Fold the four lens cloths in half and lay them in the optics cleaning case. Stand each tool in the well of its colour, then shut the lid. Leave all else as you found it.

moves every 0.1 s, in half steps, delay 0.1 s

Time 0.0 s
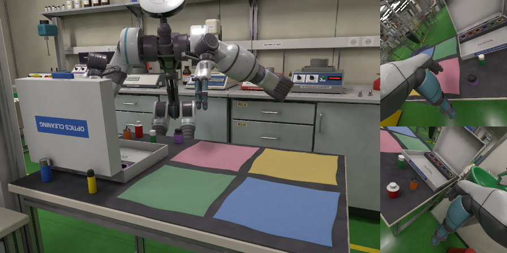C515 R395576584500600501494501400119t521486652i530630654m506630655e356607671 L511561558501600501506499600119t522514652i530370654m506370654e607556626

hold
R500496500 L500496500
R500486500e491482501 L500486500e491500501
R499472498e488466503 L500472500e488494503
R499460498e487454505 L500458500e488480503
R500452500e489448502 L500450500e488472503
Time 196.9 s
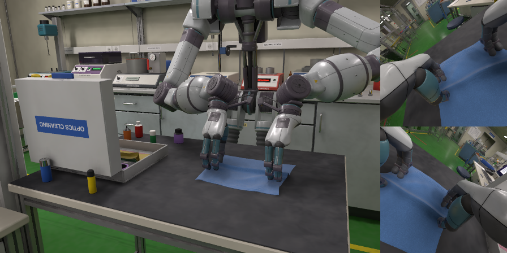C515 R519598483500600500457500410033t522534651i530585653m506590653e473562606 L561597459500600500543500590028t522463651i530417653m506412653e679515520

Rt500509499i500493499 Lt500496500i500504500m500504500
Rt499500501i500498500 Lt499502502i500500501m500502501
Rt499495502i500501501 Lt499506502m500502501
Rt499494502m500498501
Rt499494501i500503501m500499501 Lt500506502i500498501m500501501
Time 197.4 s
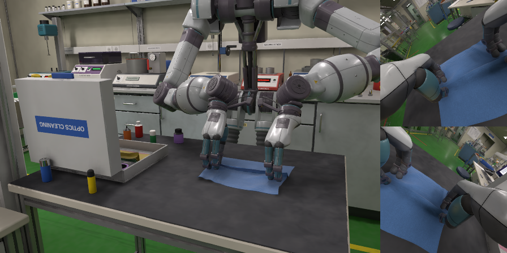C515 R518598483500600499457499409017t522543651i529578653m506584653e473562606 L561597459499600499543501590020t522458651i530421653m506416654e679515520

Rt499490502i500505501m500501501 Lt500508502i500496501m500499501
Rt499489502i500507501m500503501 Lt499510502i500494501m500498501
Rt500490502 Lt499510502
Rt500490502m500503501 Lt499511501m500497500
Rt500490502 Lt499511501
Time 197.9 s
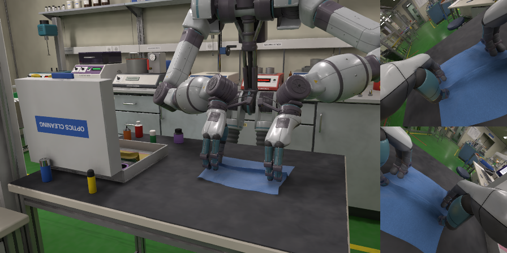C515 R518598483500600499457499410030t522535652i529585654m506585654e473562606 L561597459499600499543501590028t522464652i530415654m506415654e679515520

Rm500502501 Lt500511501
Rt500496501m500499501 Lt500504501i500501500m500501500
Rt499500500m501500500 Lt500500501m500501500
Rt500504499i500498500m500498499 Lt501492499i500506499m500503499
Rt500508499i500496500m500497499 Lt501485497i500510498m500505499
Rt501509498i500495499 Lt502485497i500510498m500505499
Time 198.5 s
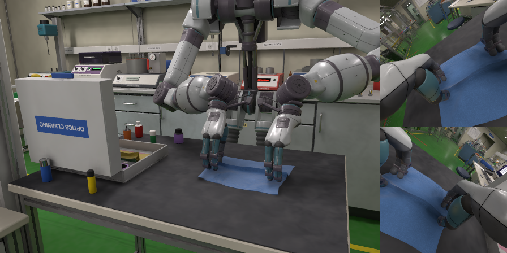C515 R518598483500600499457499410031t522534653i529585654m506586654e473562606 L561597459500600499543501590030t521466652i530417654m506415654e679515520

Rt501510498i500495499m500497499 Lt501486497i500508498m500505499
Rt501514496i500492498m500495499 Lm500504500
Rt501509498i500495499 Lt500499500i500502500
Rt500504499 Lt499504502i500499501
Rt500505499i500497499m500496499 Lm500502500
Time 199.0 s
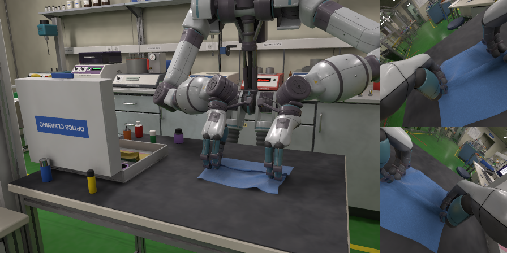C515 R518598482500600499457499409010t523548650i529576652m506580653e473562606 L561597458500600499543501590005t523450649i530428652m506421653e679515520

Rt500504499 Lt499505502
Rt500502500i500498500m500497500 Lt500504501i500499501
Rt500500501i500499501m500499501 Lt500504501i500498501
Rt499497501i500501501 Lt500505501m500501501
R500502500t499496502 Lt500505502i500497501m500500501
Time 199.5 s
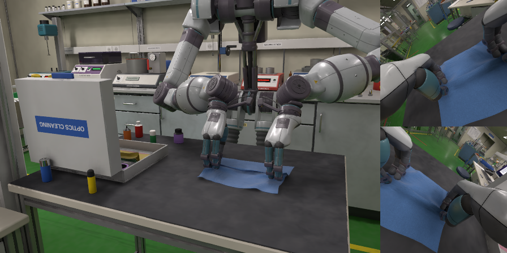C515 R518598483500600499457499410005t523550650i529575652m506577653e473562606 L561597458500600499543501590009t522454651i530427653m506422653e679515520

Rt499496502i500501501 Li500497501
Rt500496502i500502501
Rm500500501
Rt500496501
hold
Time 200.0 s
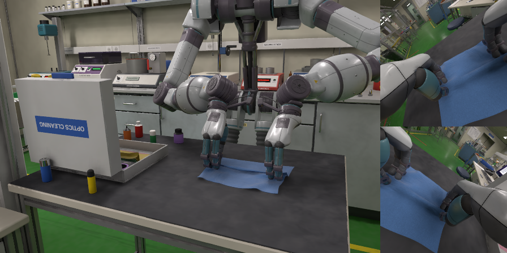C515 R518598482500600499457499410009t522547652i529576654m506576654e473562606 L561597459499600499543501590013t522457652i530424654m506422654e679515520

hold
Rt499496501 Lt499504501
Rt499495501 Lm500501500
Ri500499501m500499501 Lt499502501i500501500m500502500
Rt500497501i500501500m500501500 Lt500501500i501500500m500500501
Rt500502500i500498500m500499500 Lt500495499i500504499m500502499
Rt501508498i500496498m500498499 Lt501489497i500508498m500504499
Rt501512497i500492498m500496499 Lt502483494i499511496m500506497
Rt502517495i500490497m500494498 Lt502481493i500511496m500507497
Rt501514495i500490497m500494498 Li500510496
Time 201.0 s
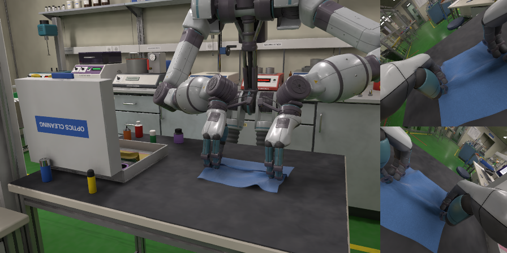C515 R518598483500600499457499410004t522550651i529573653m506575654e473562606 L561597459500600499543501590002t522450651i530429653m506425653e679515520

Rt502517493i500488496m500494498 Lt502484494i500511496
Rt502517493i500488496m501494498 Lm500503499
Rt502517493 Lt502484493i499512496
Rt502518493 Lm501503500
Ri499487496m500496499 Lt501483494
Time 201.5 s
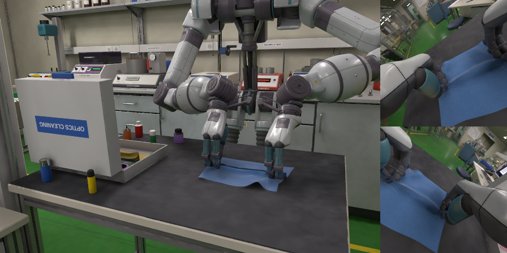C515 R518598483500600499457499410000t522552651i530572653m506569652e473562606 L561597459499600499543501590000t522449650i530429653m506430652e679515520

Lm500503499
Lt502483493i500513495m500504498
Rt502519492i500486495m500495498 Lt502482493i500514495m500504499
L501504497
hold
Rt502520492 Li499515495m500504499
Lt501481492m500504498
hold
R499500498 L500502500m500504498
R499496498 L500498500i499515494
R499490498 L500492500502500499500
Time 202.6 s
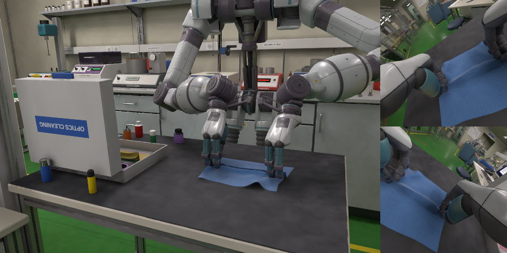C515 R518597483500600499457499410000t522553651i530571654m506567652e473562606 L561596459499600499543501590000t523449651i530430654m506432652e679515520

R499482498 L500484500
R500476500e494490490 L500476500
R501476502502500499500 L501476502
R501476502 L501474502
R500474500 L501474502
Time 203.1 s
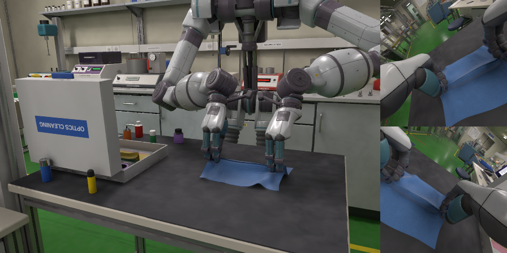C515 R518592482500600500457500410000t522553651i530572654m506567652e472560605 L561591459500600499543501590000t522448651i529430654m506432652e680513519

R499468498 L500466500e505482492
R500462500 L500462500e504478491
R500458500 L501460502
R500456500 L502458503502500499500
R500456500 L501454502
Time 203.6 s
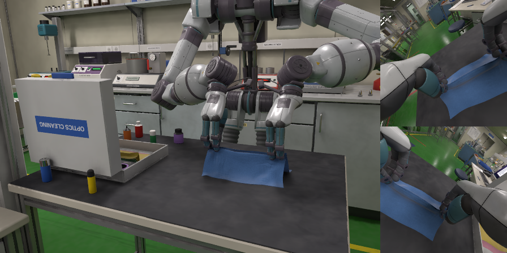C515 R518582482500600500457500410000t522553651i530572654m506567652e471558602 L561581459500600499543501590000t522448651i529430654m506432652e681508518

R500456500 L499452503
R499454498e492486479 L501454502
R502454499 L501456502
R500456500 L502456503
R500458500 L502458503
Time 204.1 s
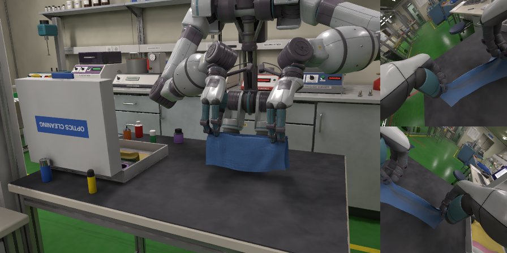C515 R518570482500600500457500410000t522553651i530572654m506567652e470556597 L561569460500600500543500590000t522448651i529430654m506432652e683504517

R498456504 L500458507
R494458510 L496458514
R492460518 L493458520e503482494
R491460524 L492458526e500482493
R490466522501500502500 L491466524
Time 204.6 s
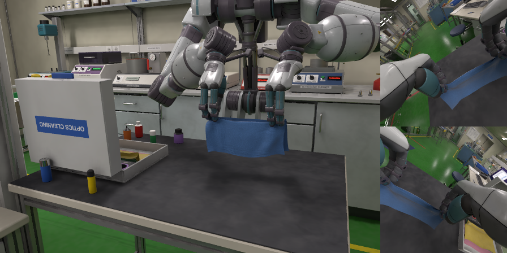C515 R517558485500600500457500410000t522553651i530572654m506567652e469553594 L560557463500600500543500590000t522448651i529430654m506432652e684500516

R491476517 L492478518
R495488508 L496490509
hold
hold
hold
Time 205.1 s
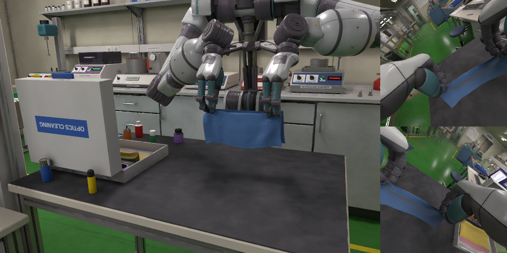C515 R515553488500600500457500410000t522553651i530572654m506567652e467552594 L559553467500600500543500590000t522448651i529430654m506432652e684498515

L500498500
hold
hold
hold
hold
